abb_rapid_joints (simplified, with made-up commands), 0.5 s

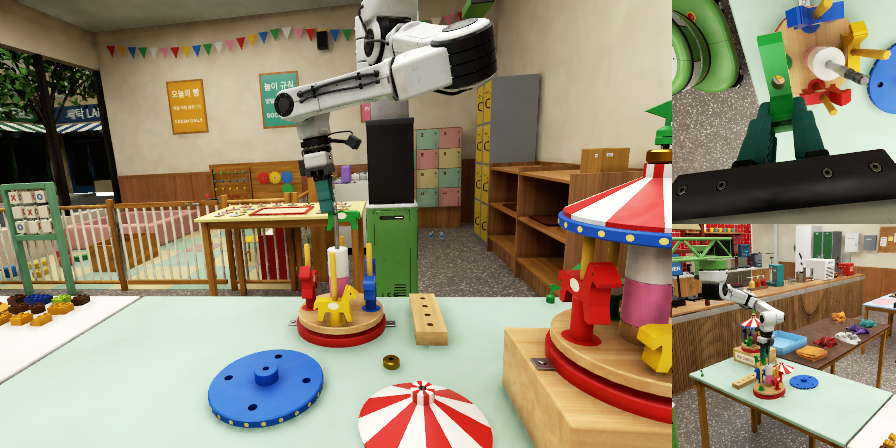R joints -25 74 112 130 -66 -91 -18, 526 -153 261, 0 12 -99, 100 -2 0, 21. Torso joints 608. Base. Camera 1335 -18 382, -97 -14 -20, -13 99 -5
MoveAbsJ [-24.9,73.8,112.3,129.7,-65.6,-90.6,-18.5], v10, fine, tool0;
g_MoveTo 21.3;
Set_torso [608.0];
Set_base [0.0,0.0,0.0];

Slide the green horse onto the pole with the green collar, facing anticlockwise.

MoveAbsJ [-25.1,71.7,116.0,127.1,-61.8,-88.2,-17.3], v80, fine, tool0;
g_MoveTo 0.3;
Set_base [0.2,0.0,0.0];
